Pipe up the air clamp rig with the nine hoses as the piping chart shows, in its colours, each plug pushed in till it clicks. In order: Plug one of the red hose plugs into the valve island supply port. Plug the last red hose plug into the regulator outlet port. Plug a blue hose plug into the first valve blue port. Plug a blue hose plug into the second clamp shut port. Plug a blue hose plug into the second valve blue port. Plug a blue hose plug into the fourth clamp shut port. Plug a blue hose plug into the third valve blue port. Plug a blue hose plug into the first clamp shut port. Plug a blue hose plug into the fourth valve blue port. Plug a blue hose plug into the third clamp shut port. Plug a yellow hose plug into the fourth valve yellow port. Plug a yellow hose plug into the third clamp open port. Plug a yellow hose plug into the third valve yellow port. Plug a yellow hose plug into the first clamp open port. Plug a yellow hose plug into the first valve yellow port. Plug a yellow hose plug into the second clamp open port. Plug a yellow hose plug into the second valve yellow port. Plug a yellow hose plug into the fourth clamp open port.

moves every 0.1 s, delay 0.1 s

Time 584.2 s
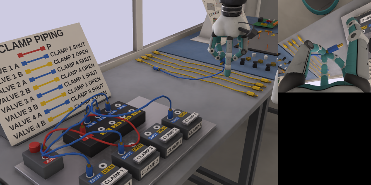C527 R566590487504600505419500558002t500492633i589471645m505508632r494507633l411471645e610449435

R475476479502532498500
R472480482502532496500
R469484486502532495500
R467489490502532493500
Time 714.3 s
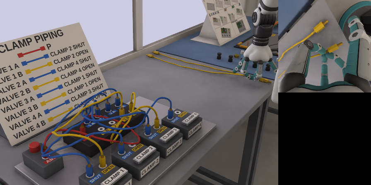C527 R613634543500600500436500423003t500491633i590471645m506508633r494507633l405469643e617482493

hold
R497488496500504500500
R494476492500509500500
R490465487500514500500
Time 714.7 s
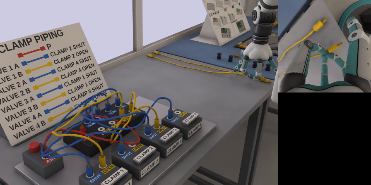C527 R611629541500600500432500427003t500491633i590471645m506508633r494507633l405469643e616478490

R485459482500518500500
R479459476500519500500t500506496r504496496
R475463471500519500500t500507495m496494495r504495495
R473467468501520501500t500508494m495493494r505494495
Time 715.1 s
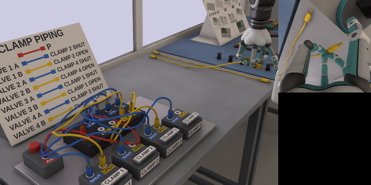C527 R603612531500600501414501449003t500491633i590471645m506508633r494507633l405469643e613465475

R472469467501520501500t500509493r506493494
R471471467501519501500t500510492m494492493r506492493
R471471466501519501500t500511491m493491492r507492492
R471471466501519501500
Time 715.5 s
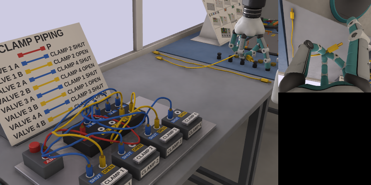C527 R590599517500600504403501478002t500492633i590471645m506508633r495507632l405469643e610455456

R471471466502519501500
R471472466502519501500
R470473467502519500500
R469479466503520500500
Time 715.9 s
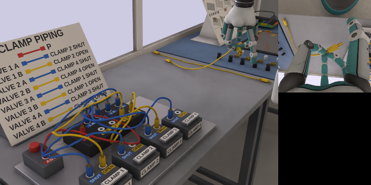C527 R577586502502600508400501507002t500492633i590471645m506508633r495507632l405469643e613449438

R470486465504521500500
R473498469506519499500
R477509474508516498500
R479514477508515497500
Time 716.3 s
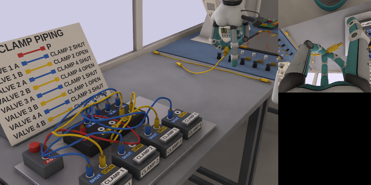C527 R565585488507598517406501535002t500492633i590471645m506508633r495507632l405469643e612448432

R481519478508514496500
R482524478509514496500
R483529479509513496500
R484535481508512496500
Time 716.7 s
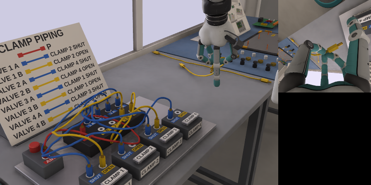C527 R557595478519594528416501554002t500492633i590471645m506508633r495507632l405469643e597452435

R486540483506510496500
R491541489503506498500
R496538494501503500500
R500529497
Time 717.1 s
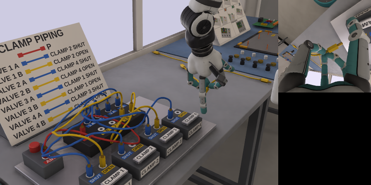C527 R552613473526591532422501563002t500492633i590471645m506508633r495507632l405469643e575463440

R501520498
R501512499
R500506499t500507494i499501501m495494494r504494495
R501502500t500505496m497496496r503496497
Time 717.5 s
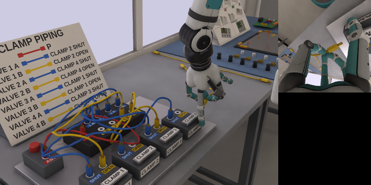C527 R552620472526591531422500563002t500492633i590471645m506508633r495507632l405469643e570467441

hold
hold
hold
hold
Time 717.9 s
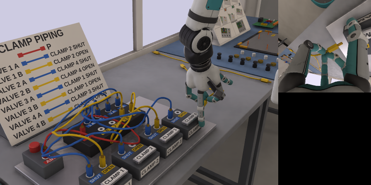C527 R552620472526591531422500563003t500491633i589472646m506508633r495507633l405469643e570467441

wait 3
R500501495
R498503490
R498503491
R499503495
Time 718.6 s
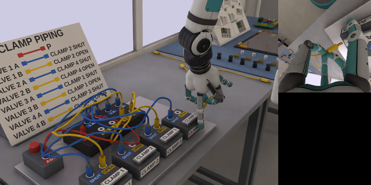C527 R551621469526591532422500563003t500491633i589472646m506508633r495507633l405469643e568468440

R500502498
R500500499
R499496498
R497494496
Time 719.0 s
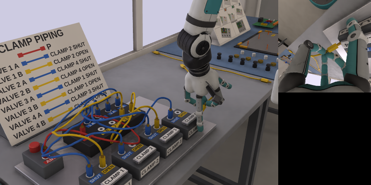C527 R550621468526591532422500563003t500491633i589472646m506508633r495507633l405469643e568468439

R497493495
R496494495i500500499m496495496r504495496
R496494495t500507495m495494495
R495494495t500508494m495493494r505494495
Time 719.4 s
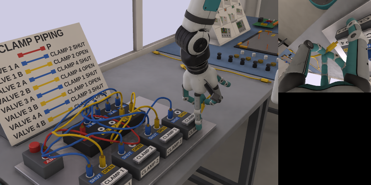C527 R548619466526591532422500563003t500491633i588472645m506508633r495507633l405469643e569467437

R495495495t500509493m494493493r505493494
R496496495t500510492m493492492r506492493
R495496495t500511490m493491491r506492492
R495497494t500511491
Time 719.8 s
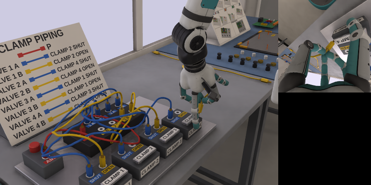C527 R546617464526591532422500563002t500491633i589472645m506508633r495507632l405469643e569466435

R495498494
R496499496t500509493i501499500m495493493r505494495
R502498502t500506495i504498499m496494495r504495497l494498496
R507496507i506498498l493497495
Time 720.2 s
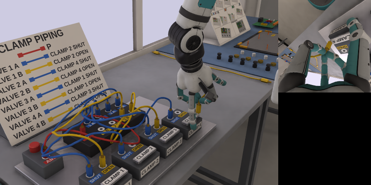C527 R545616463526591532422500563002t500491633i590471644m506508633r495506632l404469643e569466434

Rt500507494i505498497r504495496l493497495
R503498502t500508493i503499498m495494494
Rt500509493i500500499m495493494r505494495
Rt500506495i497501502m496496496r503497497l499500499
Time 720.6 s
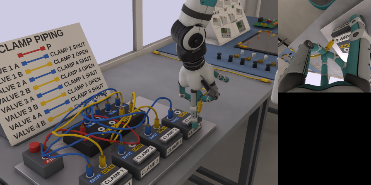C527 R546615465526591532422500563002t500491633i595469642m506508633r495506632l400467640e571465435

R501497500i496502502
R501487500i496501502l500501500
R500476500500499501500l499500499
R495470498501497500500
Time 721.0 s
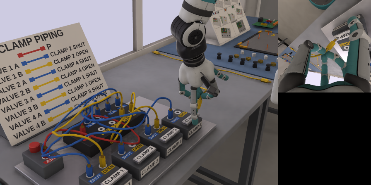C527 R545610465525592532422500562002t500491633i591470644m506507633r495507632l403469642e575462434

R487468497502495499500t500505496l497499498
R474471495502492498500t500506495m496496496
R463475493503488498500m496495496r504496497l495498496
R456479491504485498500t500507494i501500500r504495496
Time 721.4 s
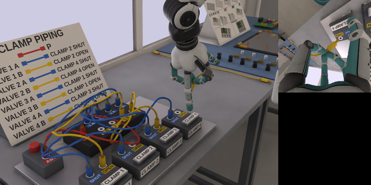C527 R534597462522590538414499552002t500491633i590470644m506507633r495507632l403469642e580459429

R452482490504484498500m495494495
R451482489504483498500t500508493r505495495
R451482489505483498500t500509493m495494494r505494495
R451482490505483499500m494493494
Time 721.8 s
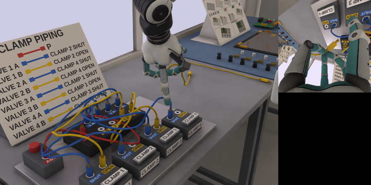C527 R512589458514586549404500528002t500491633i591470644m506507633r495506632l404469643e574462425

R451482490504483500500t500510492m494493493r505493494l495498496
R451482490505483500500i501500500
R451482489505483500500t500510491m493492492r506493493
R450485489505483500500t500511491i499500500r506492493l495499497
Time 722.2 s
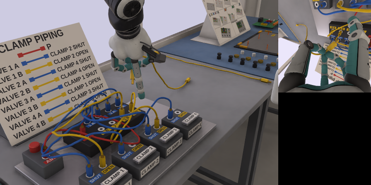C527 R489582453502582557400500502002t500491633i592470644m506507633r495506632l404469643e568466421

R452491490505484501500t500511490i499500500r506492492
R461510492504486501500i499500500l496499498
R473528494503490501500i498501501
R486539497501494501500
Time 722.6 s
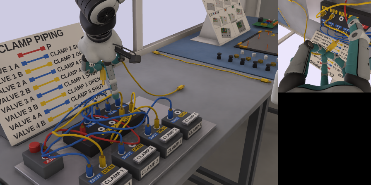C527 R470586449490579561402501482002t500491633i591470644m506507633r495506632l401468640e558475418

R496542500l501500501
R502543501l503501502
R503541500500500501500
R502533500t500509493i501500499m495494494r505494495l500500499
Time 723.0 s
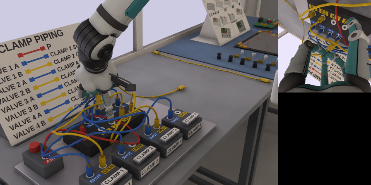C527 R469605449488579561402501480002t500491633i589471645m506507633r495506632l402468641e550485417

R502524500t500507494i503499498m495495495r504495496
R502515501t500506495i505498497m496495496r504496497l498499499
R502508501t500504497i508497496m497497498r502498498l500500499
R502504501i509497495l498499499
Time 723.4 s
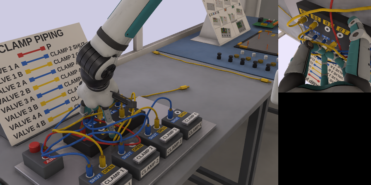C527 R469612449488579561402500480002t500491633i594470643m506507633r495506632l401468640e547489417

Ri508497495l496499497
Ri506498496m497497497
Ri505499497
Ri503499498l498499498
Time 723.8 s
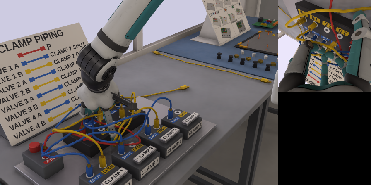C527 R469613449488579560402500480002t500491634i602467638m506507633r494507633l397467638e547489417

R504502500
R506505500
R506505500
R504504500i501500500
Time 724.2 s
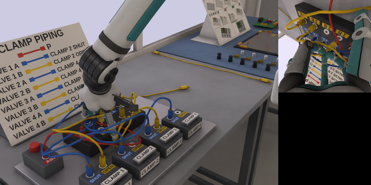C527 R470614448488579560402500480002t500491633i604466637m506507633r494507633l396466636e547490417

hold
hold
Ri501500499r503497498
Ri502499498
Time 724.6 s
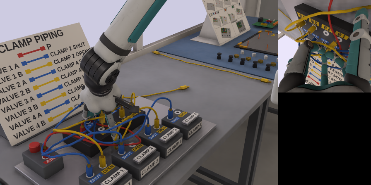C527 R470615448488579560402500480002t500491634i604466637m506507633r494507633l396466636e547490416

hold
R500503501i499500500
R499505502
R498506502i499501501
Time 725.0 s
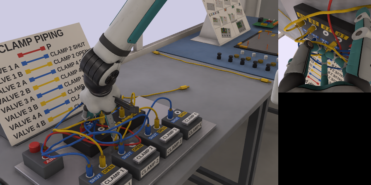C527 R470616449488579560402500480002t500491634i604466636m506507633r494507633l396466636e546491417

R498506503500501499500
R499506502
R500505501
R501505499
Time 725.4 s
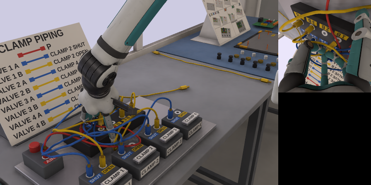C527 R469617449488579560402500481002t500491634i605466636m506507633r494506633l396466636e545492417

R502506498
R502504496
R503502494t500505496r503497497
R503502493t500506496i498500501l501500501
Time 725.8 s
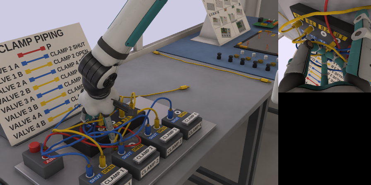C527 R469617448488579560402499481002t500491634i604466636m506507633r494506633l396466636e545492416

R503502493t500505496l502501501
R502502492l501500501
R502502492i501500499r503497498
R502502492l498500499
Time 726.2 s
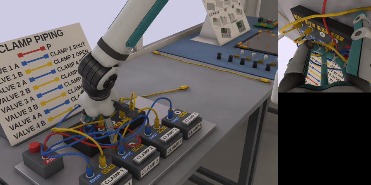C527 R470617445488579560402500481002t500491633i602467637m505507633r494506632l397466637e546492415

R503502493t500505497l499500499
R502503495i502499499
hold
R501502498
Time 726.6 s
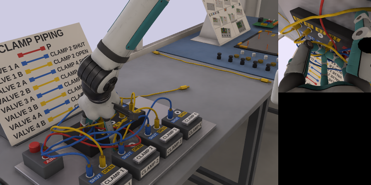C527 R470618444489579561402500481003t500490633i605466636m505508633r494506633l396466636e546492414

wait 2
R502499499t500506496i499500500
R502496500i499501501r504497497l501500501
R501494500t500506495i498501502m497495496l502501502
R501493499t500507494i498501502r504496496l503501502
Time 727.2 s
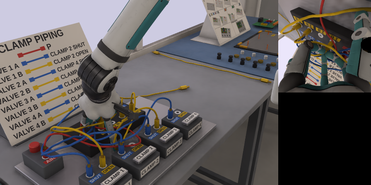C527 R470617444489579560402500481003t500491634i604466637m505508634r494507633l396466636e546492414

R502494498m496494495l503501502
R503496496t500508493i500500499r505495495l503501502
R504498495i500500499m496494494l503501502
R504499495t500509493i498500501m495493494r505494495l504501502
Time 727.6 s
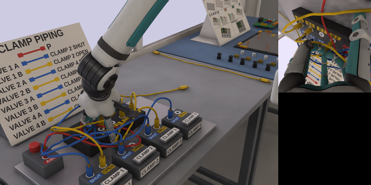C527 R471616443489579560402500481002t500491634i602467638m505508634r494507633l400468639e547491413

R504499495i494502504m495493493r506494494l504501503
R504499495t500510492l504501502
Ri494502503m495492493r506493494l504501502
Rt500507495i495502503m496495496r504495496l505502502
